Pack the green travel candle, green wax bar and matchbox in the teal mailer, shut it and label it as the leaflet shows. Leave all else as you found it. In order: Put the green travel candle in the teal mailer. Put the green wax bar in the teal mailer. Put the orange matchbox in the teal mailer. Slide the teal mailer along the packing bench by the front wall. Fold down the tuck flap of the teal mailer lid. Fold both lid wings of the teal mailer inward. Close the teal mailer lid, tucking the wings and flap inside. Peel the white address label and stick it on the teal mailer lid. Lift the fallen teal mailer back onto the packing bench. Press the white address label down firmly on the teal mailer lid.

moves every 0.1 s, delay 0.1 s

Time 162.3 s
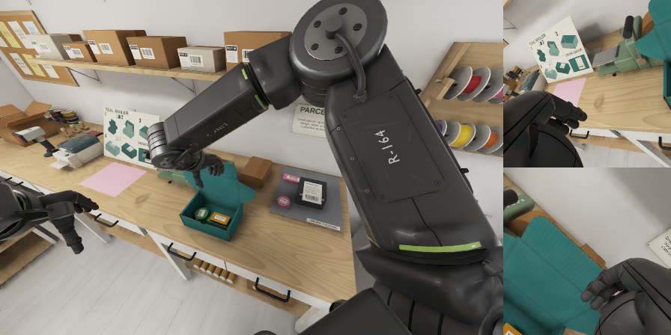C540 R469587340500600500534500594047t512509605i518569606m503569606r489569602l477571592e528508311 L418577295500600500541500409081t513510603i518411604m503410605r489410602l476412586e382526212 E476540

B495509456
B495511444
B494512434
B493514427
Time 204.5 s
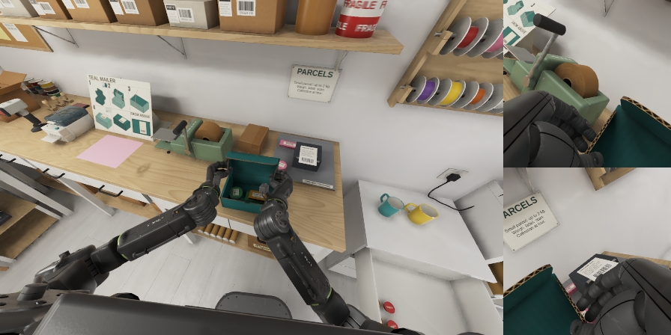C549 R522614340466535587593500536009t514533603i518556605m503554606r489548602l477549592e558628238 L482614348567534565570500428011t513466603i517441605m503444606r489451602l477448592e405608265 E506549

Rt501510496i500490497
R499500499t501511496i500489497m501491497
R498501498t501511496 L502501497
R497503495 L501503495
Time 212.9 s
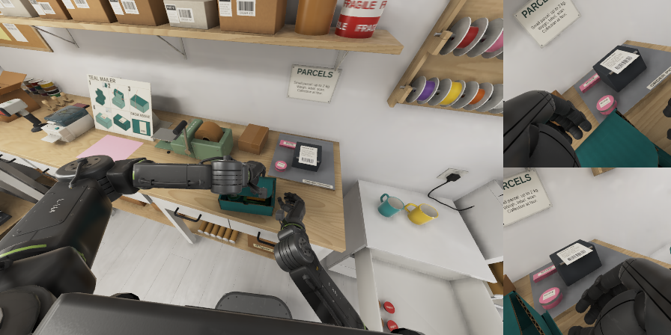C549 R530624324457547577587500549010t513529605i518553606m503550606r489550602l477552592e573627222 L508610330516598509463514408055t513494604i517426605m503427605r489427602l478428592e416574304 E506549

R522498527498474498500t500505500i500494500m500494500r500494500l500494500
R522498527498474498500t500505500i500494500r500495500
R521499528498474497500t500504500i500494500
R519501530498474497500t500506498i500496499m500498499
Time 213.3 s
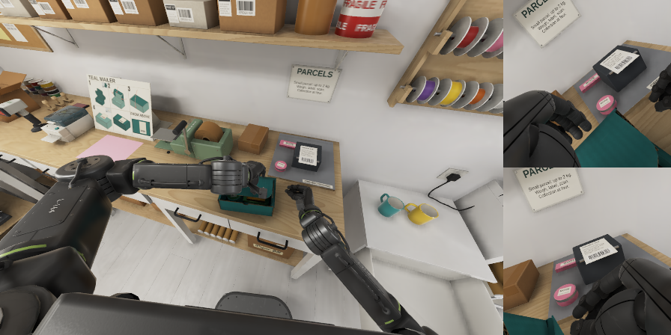C549 R536624332439550561570498571000t513534605i518546606m503543606r489544603l477545592e592620231 L507610329516598509463514408055t513494604i517426605m503427605r489427602l478428592e415574304 E506549

R514506534498475497500t501510496i499494497m500497498e546457545
R508510538498475498500t501508497i499495498
R503514541498475497500t501505499i500497499m500499499
R499516543498475497500 Lt500500501
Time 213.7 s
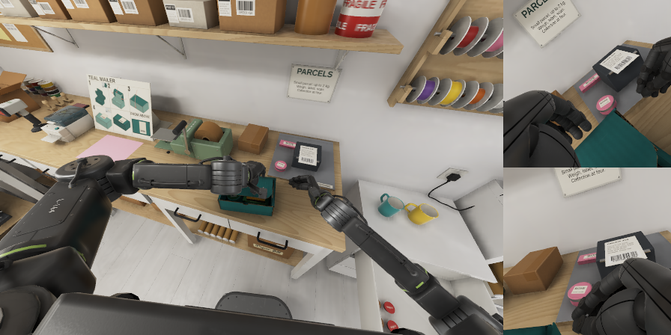C549 R539625340427553544551498586000t512537604i518544605m503542605r489542602l477544592e606607243 L507610329516598509463514408055t513494604i517426605m503427605r489427602l478428592e415574304 E506549

R497516540498477497500i500496499e510448566
R496515537498480498500t501503499i499497499e504443567
R496514533498483498500i499497499e496437569
R492516529499489497500e486451559
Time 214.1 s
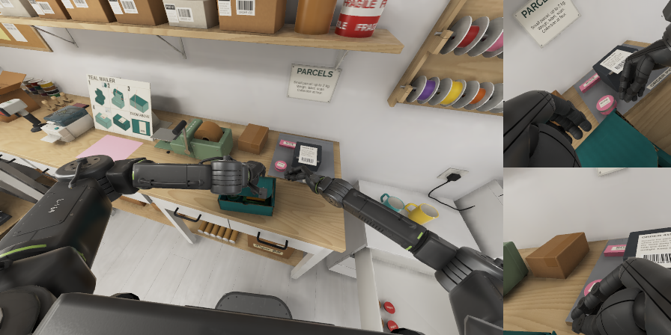C549 R537632353419555519523500597000t512537605i518545606m503542605r489542602l477544592e610593263 L507610329516598509463514408055t512495605i517426605m503427605r489427602l478428592e415574304 E506549

R487517524500494497500e478472546 Lt500500499
R486514515501497497500e480490528
Rt501504499e486499515
hold
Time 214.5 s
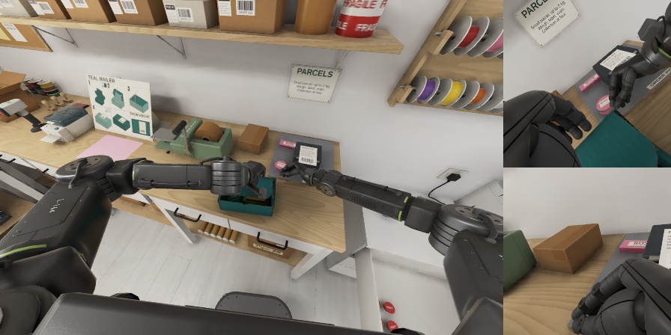C549 R534636361418556510513500599000t512536605i518544606m503542605r489542602l477544592e606582278 L507610329516598509463514408055t513494605i517426605m503427605r489427602l478428592e415574304 E506549

hold
R499500499 Lt500501500
hold
hold
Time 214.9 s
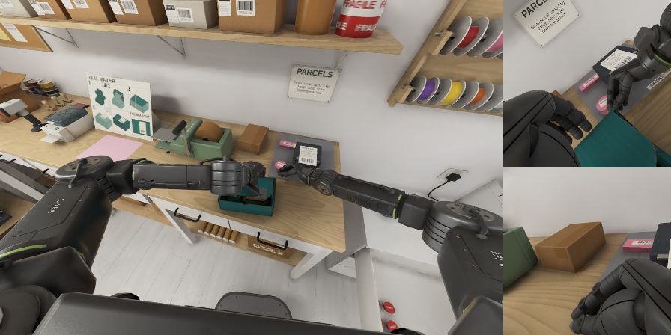C549 R532638362418557510512500599000t512537605i518545606m503542605r489542602l477544592e604582279 L507610329516598509463514408055t513494604i517426605m503427605r489427602l478427592e415574304 E506549

hold
hold
R499500498 L498500499
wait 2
R499499498
Rt500503499
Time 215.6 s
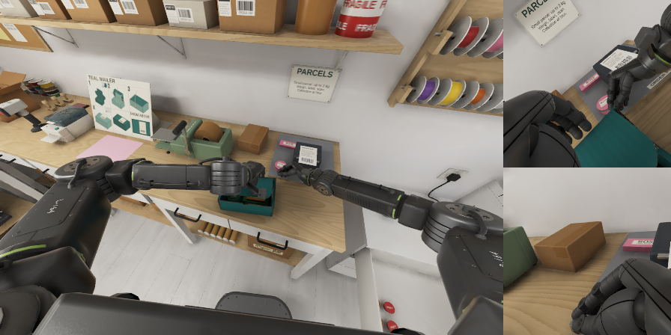C549 R532638362418557510512500599000t512537605i518545606m503542605r489542602l477544592e604583279 L507611329516598509463514408056t513495604i517426605m503427605r489427602l478427592e415574303 E506549

hold
hold
hold
Rt501504499 Lt499500500
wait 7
Rt500503499
hold
hold
hold
Rt501504499
hold
Lt500499500
hold
Lt500499501
hold
hold
hold
hold
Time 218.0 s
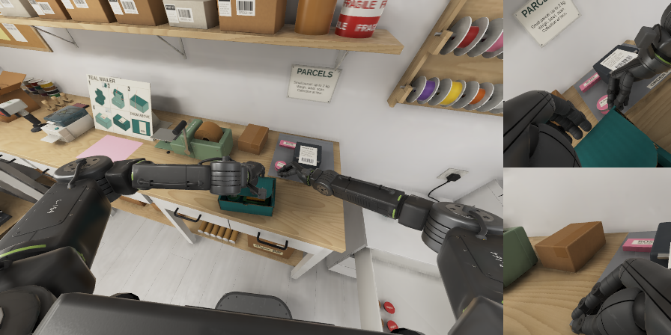C549 R532638362418557510512500599000t512537605i518544606m503542605r489542602l477544592e604583279 L507611329516598508463514408055t513494605i517426605m503427605r489427602l477427592e415574303 E506549

Lt500500499
hold
Rt501503499
Lt500498500i500502500m500501500
Lt500493500i500505500m500502500
Lt500495500m500503500r500503500l500499500
Lt500497500r500508500l500506500
Lt500499500i500504500m500503500r500509500l500508500
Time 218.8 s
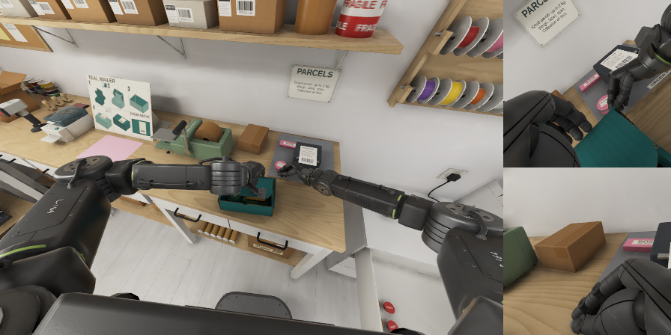C549 R532638362418557510512500599000t512537605i518544606m503542605r489542602l477544592e604583279 L507611329516598509463514408050t513490604i517428605m503428605r489427602l477427592e415574303 E506549

hold
Lt500501500i500503500
hold
Li500501500
hold
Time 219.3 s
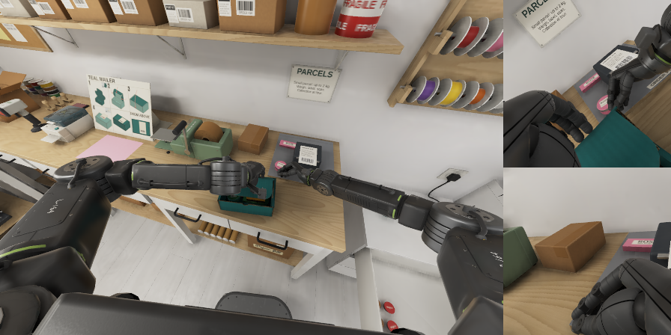C549 R532638362418557510512500599000t512537605i518544606m503542605r489542602l477544592e604583279 L507611329516598509463514408048t513491604i517430605m503431605r489435602l477435592e415574303 E506549

Lt500501500
hold
hold
hold
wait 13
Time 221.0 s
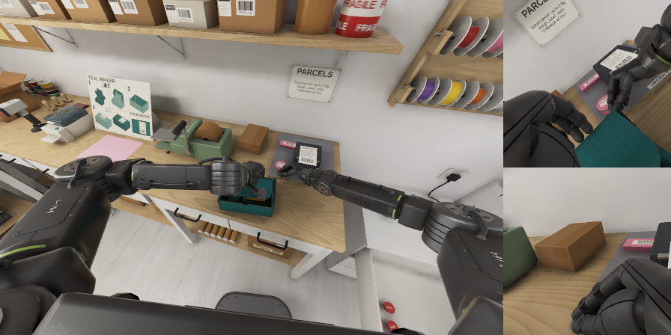C549 R532638362418557510512500599000t512537605i518544606m503542605r489542602l477544592e604583279 L507611329516598509463514408048t513491604i517430605m503431605r489435602l477435592e415574303 E506549

hold
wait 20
R488501500500498500500
R479504501500496500500
R473505501500495500500
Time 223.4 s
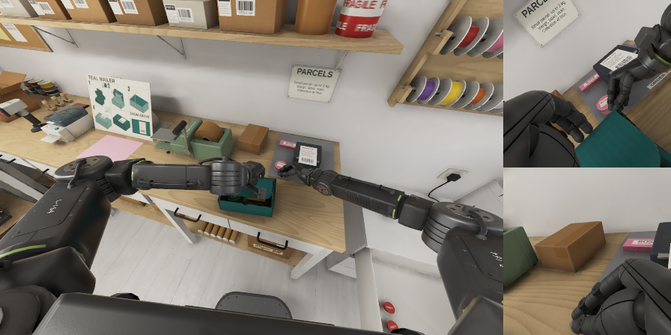C549 R532638362418557510512500599000t512537605i518544606m503542605r489542602l477544592e604583279 L507611329516598509463514408048t513491604i517430605m503431605r489435602l477435592e415574303 E506549

R475504499500496500500 L499500499500499500500
R482502494500497500500 L499504503500497500500e501498502
R490500491 L498508507501494500500e503494504
R495499491 L499512510503495499500m500499500e502498502
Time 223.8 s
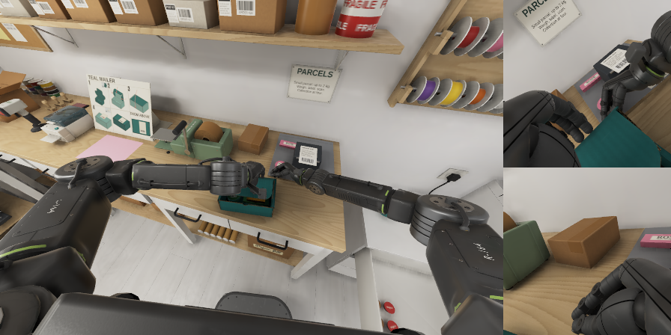C549 R524640362418557506507500600000t512537605i518544606m503542605r489542602l477544592e600583283 L507611329516598509464514408049t513492604i517430605m503431605r489436602l477435592e415574303 E506549

L499515510505496498500e500504499
L500517510508498497500t500501500i500497500m500496500r500491500l499490499e499511496
L500518508511499496500
L500519506513500495500
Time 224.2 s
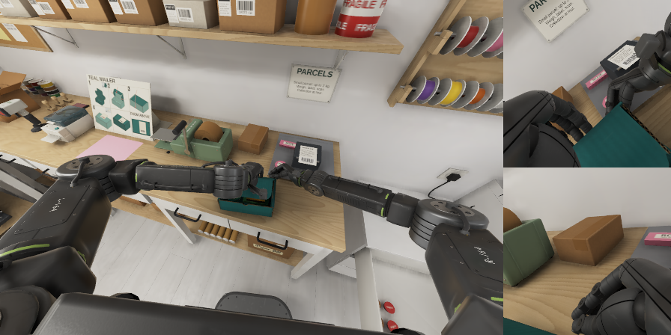C549 R523640360418557505506500600000t512537605i518544606m503542605r489542602l477544592e600584282 L507615333517598513469518407051t513493604i517430605m503430605r489434602l477432592e415574304 E506549

L499519502515500495500t499501500l501500500
L498520497516500495500i500499500l501501501e494529483
L498520493517500494500e494530481
L497520490517500494500l500499500
